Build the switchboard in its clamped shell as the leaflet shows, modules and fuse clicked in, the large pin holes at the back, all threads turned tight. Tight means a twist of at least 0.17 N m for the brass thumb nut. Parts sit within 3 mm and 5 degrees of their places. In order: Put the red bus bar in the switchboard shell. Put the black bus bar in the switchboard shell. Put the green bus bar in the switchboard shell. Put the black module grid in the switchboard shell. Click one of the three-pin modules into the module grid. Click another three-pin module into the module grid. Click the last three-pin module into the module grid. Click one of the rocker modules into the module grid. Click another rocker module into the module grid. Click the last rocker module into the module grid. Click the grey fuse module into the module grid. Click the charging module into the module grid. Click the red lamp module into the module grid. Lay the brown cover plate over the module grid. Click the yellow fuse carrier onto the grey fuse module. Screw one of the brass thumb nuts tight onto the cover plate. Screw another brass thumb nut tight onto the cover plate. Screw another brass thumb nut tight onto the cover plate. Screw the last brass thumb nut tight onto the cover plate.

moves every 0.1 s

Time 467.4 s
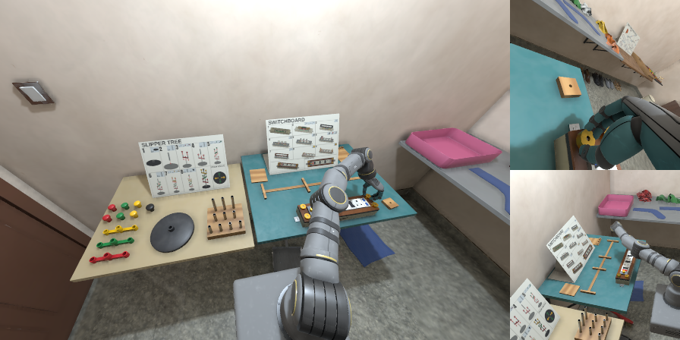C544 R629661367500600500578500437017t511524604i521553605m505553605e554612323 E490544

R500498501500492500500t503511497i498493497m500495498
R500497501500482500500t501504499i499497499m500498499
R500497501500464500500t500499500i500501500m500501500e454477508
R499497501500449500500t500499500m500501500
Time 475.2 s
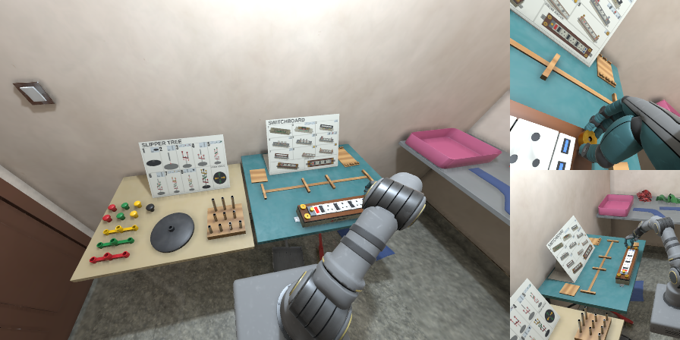C544 R629662368500600499529501596016t512525604i520552605m504554605e570579299 E490544

R500499500500520499500
R500499500500511499500
hold
R500499500500501500500
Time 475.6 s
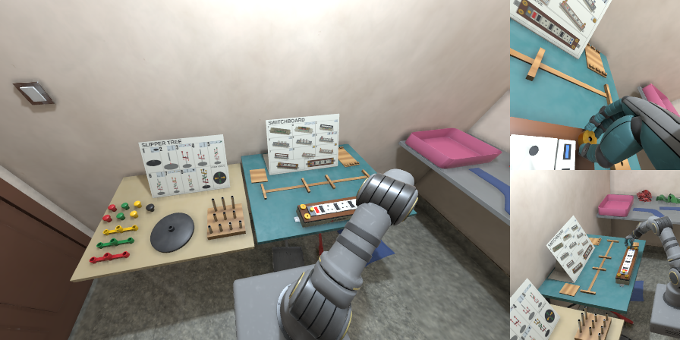C544 R629662368500600500542500591016t512525604i520553605m504554605e566577300 E490544

hold
hold
hold
hold
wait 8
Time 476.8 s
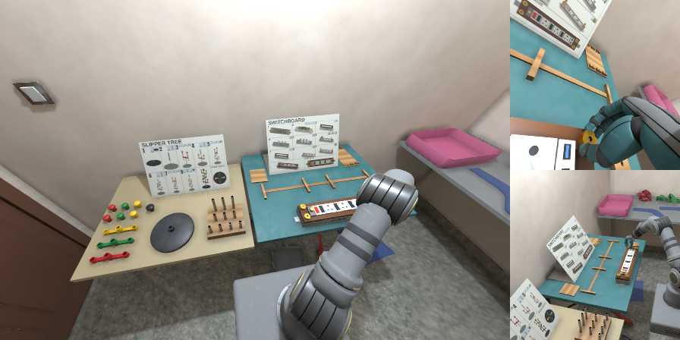C544 R629662368500600500542500591016t512525604i520553605m504554605e566577300 E490544

hold
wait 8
Rt501514496i499493498m500493498
Rt500499500i500499500m500499500
Ri500501500m500501500
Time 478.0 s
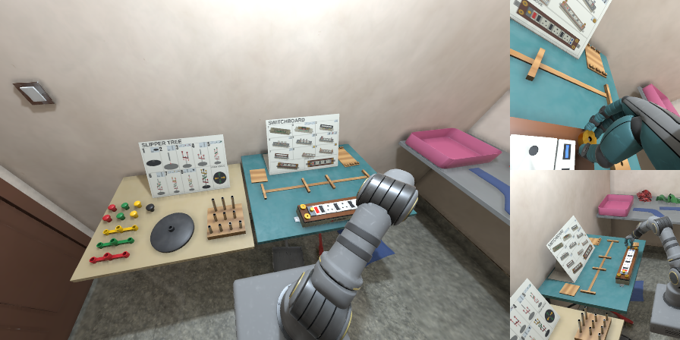C544 R629662368500600500542500591018t512523604i521554605m504554606e566577300 E490544

Rt500499500i500502500m500502500
Rt500499500m500502500
Rt500498500i500502500m500503500
Rt500496499i499504499m500504499
Rm500502499
Rt500498500i500502500m500501500
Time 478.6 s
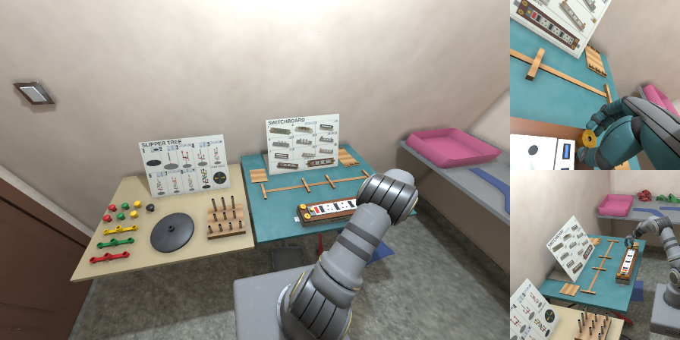C544 R629662368500600500542500591026t512520604i520558605m504559605e566577300 E490544

hold
R500500500500496500500t501500501m501500501
R500500500500488500500m501500500
R500500500500476500500
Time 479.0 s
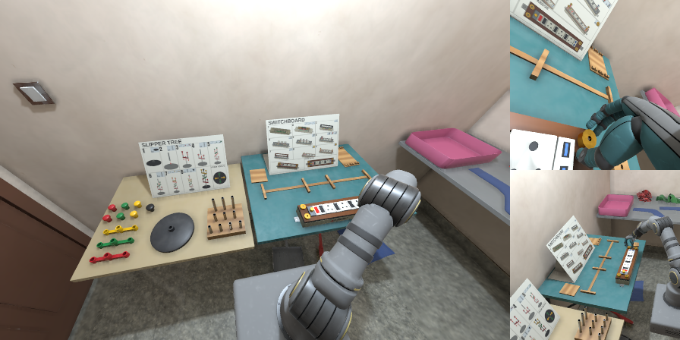C544 R629662368500600499535500594028t512519605i520559605m505559605e567577300 E490544

R499500501500461501500
R500499501500450501500
R500500501500445501500
R501500500500449500500
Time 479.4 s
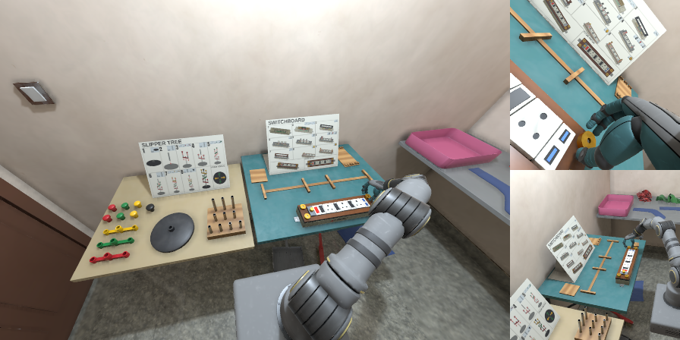C544 R628662368500600499479501598027t513519605i520559605m505559605e577587298 E490544

R500500499500459500500
R500500498500473500500
R499500499500486501500
hold
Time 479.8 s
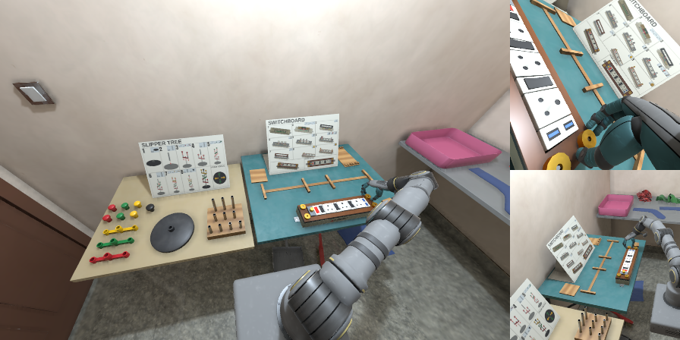C544 R629662368500600499450501587027t513519605i520559605m505559605e583601300 E490544

hold
Rt500506500i500495500m500495500
hold
Ri500495500m500495500
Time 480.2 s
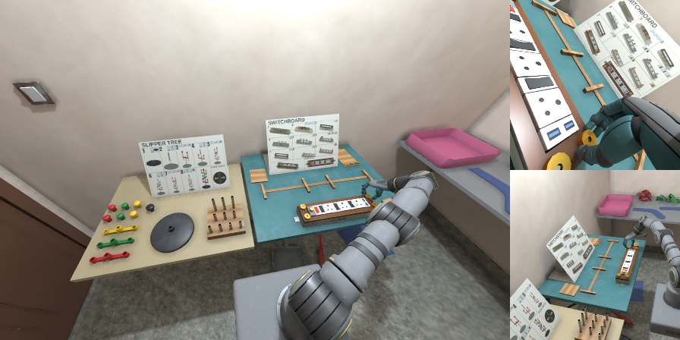C544 R629662368500600499450501586020t513522605i520555605m505555605e583602300 E490544

Rt500500499i500495500m500495500
Ri499495500m500500499
Rt500507498i499498499m500497498
Rt502519495i498494498m500493497
Rt503527491i498490496m500489496
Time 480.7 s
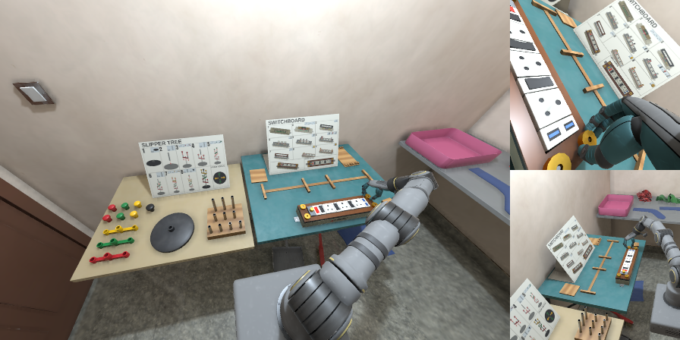C544 R629662368500600499450501587017t513524604i520553605m505554605e583602300 E490544

R500499500500504500500t502521493i499491497m500491497
R500499501500511500500
R499499501500521499500t502521493i498490497m499489496
R499499501500530499500t502523492i498490496m499489495e482457496
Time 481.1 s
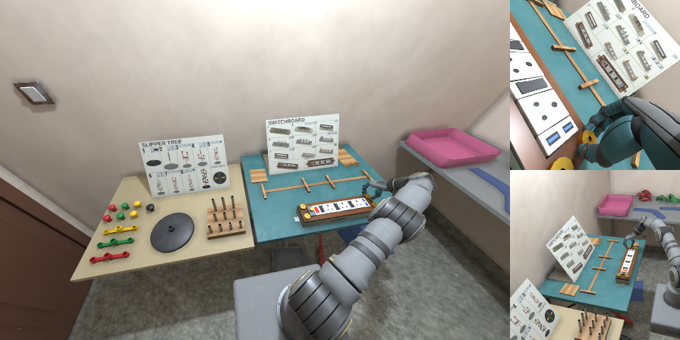C544 R629662368500600499464501593017t513524604i520552605m506554605e582597299 E490544

R499499500500535499500t502524491i498489496m499488495
R500499500500538500500t502526489
R500499500500538500500t503528488i498489495m499487494
R500499500500538500500
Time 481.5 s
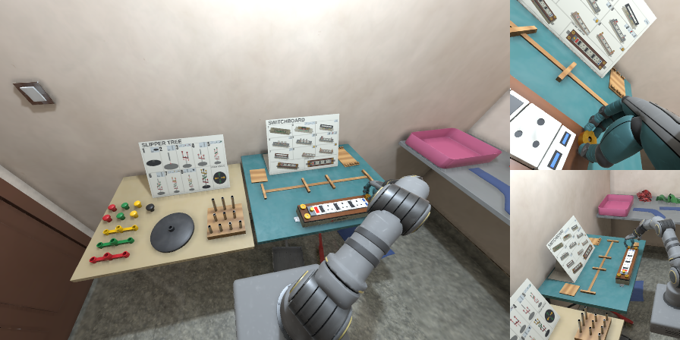C544 R629662368500600499507501600016t513525604i521552605m505554605e575583298 E490544

R500499500500536499500
R500499500500531499500
R500499500500523499500
hold
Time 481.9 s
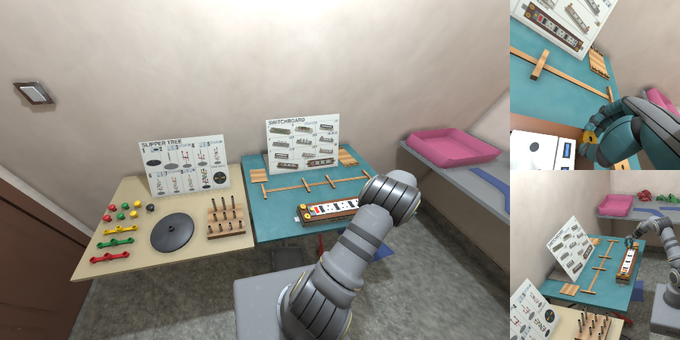C544 R629662368500600500540500592016t512525604i521552604m505554605e567577300 E490544

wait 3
Rt503520493i498491498m500489496
Rt501507498i499497499m500496499
Rt500499500i500501500m500501500
Rt500499500
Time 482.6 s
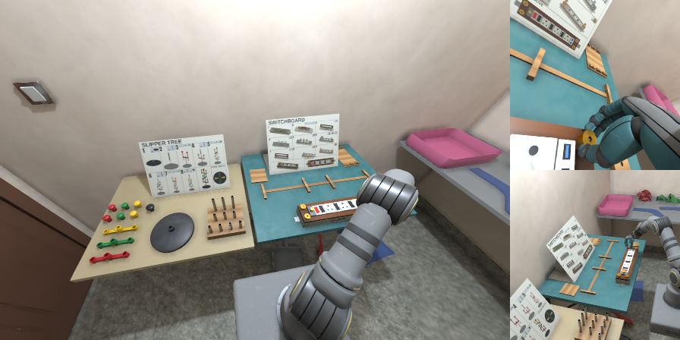C544 R629662368500600499542500591019t512523604i521553605m505556606e566577300 E490544

R500499500t500499500i500502500m500502500
Rt500498500i500502500m500502500
Rt500497500i500504500m500504500
Rt500497500m500502500
Rt500497500i500502500
hold
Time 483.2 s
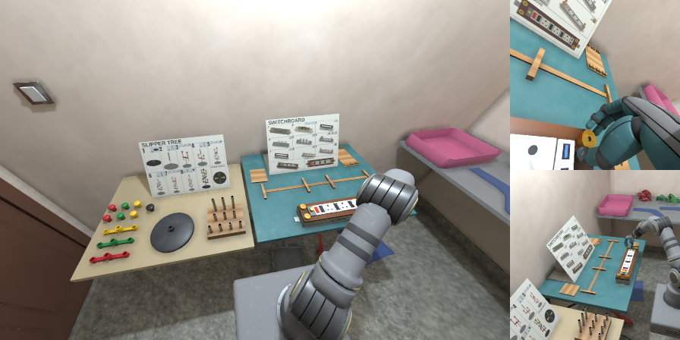C544 R629662368500600499542500591027t512520604i521558605m505559606e566577300 E490544

R500500500500499500500t500499500i499501500
R500500500500493500500
R500500500500483500500t501500500
R499500501500468501500
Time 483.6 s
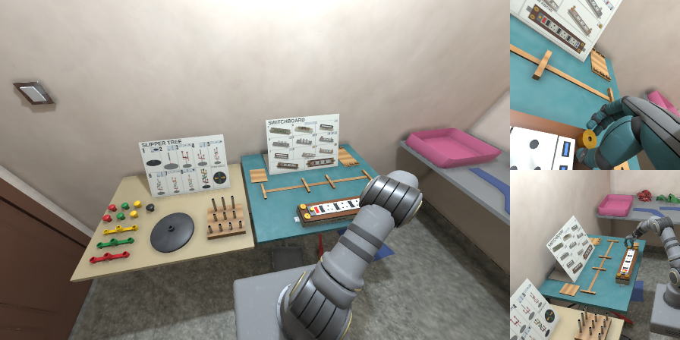C544 R629662368500600499531501595028t512519604i520559605m505559606e568578300 E490544

R500500500500455501500
R500500501500447501500
R500500500500445500500
R500500500500453500500
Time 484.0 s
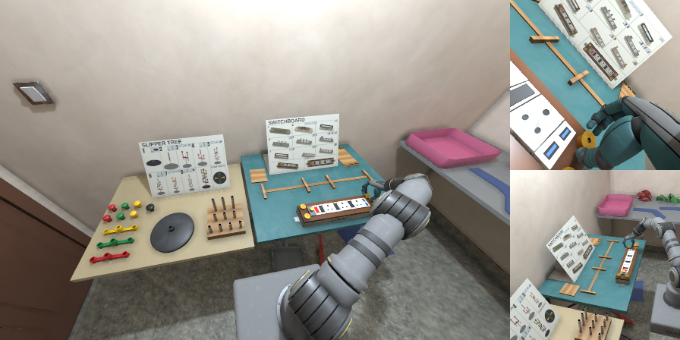C544 R628662368501600499472501596028t513519604i520559605m505559606e578589298 E490544

R500500499500465501500
R500500498500480501500
R499500499
hold
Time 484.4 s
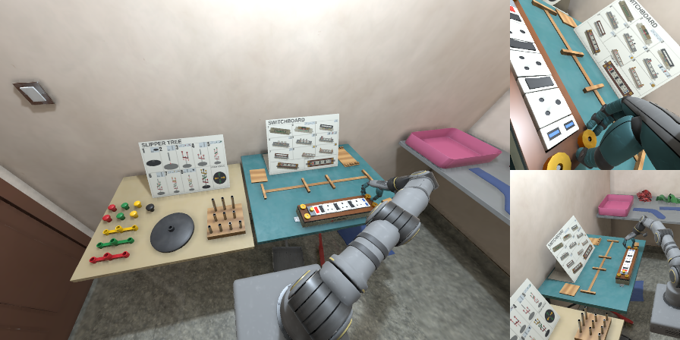C544 R629662368500600499450501586028t513519604i520559605m505559606e583602300 E490544

Rt500503500i500498500m500497499
Rt500505500i500496500m500494499
Rm500495500
Rt500504500i500496500m500496500
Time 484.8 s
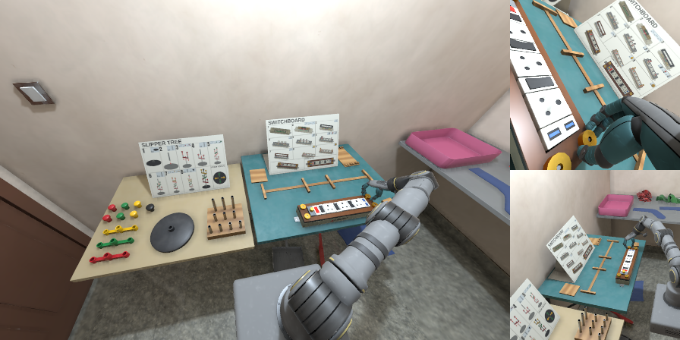C544 R629662368500600499450501586020t513522605i520555605m505555605e583602300 E490544

Rt500499500i500496500m500501500
hold
Rt500501500i500501500m500499500
Rt501512497i499496499m500494498
Rt502521493i499492497m500490496
Rt501518495m500491497
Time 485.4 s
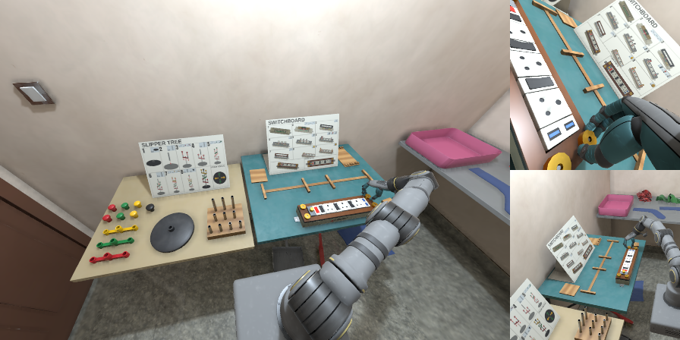C544 R629662368500600499450501586017t514524604i520553605m506554605e583602300 E490544

R500499501500501500500t501519494i499491497m499490496
R500499501500508500500
R500499501500516500500t501520493
R500499500500526499500t501521492i498491497m500489496
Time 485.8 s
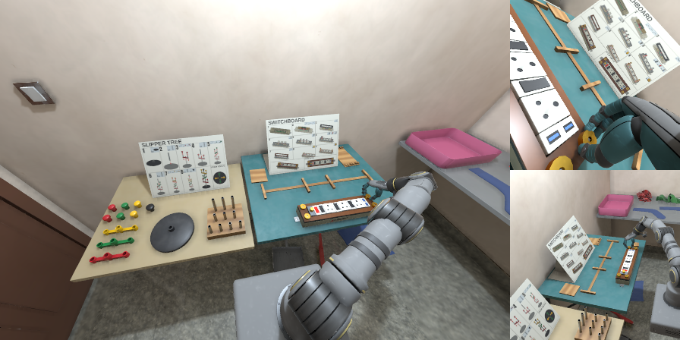C544 R629662368500600499459501591016t513524604i521552605m505554605e582598300 E490544

R500499500500533499500t502524491i498490497m500488495e481457496
R500499500500537499500t503526489i497489496m499487494
R500499500500538500500
R500499500500539500500t505526489i498490496
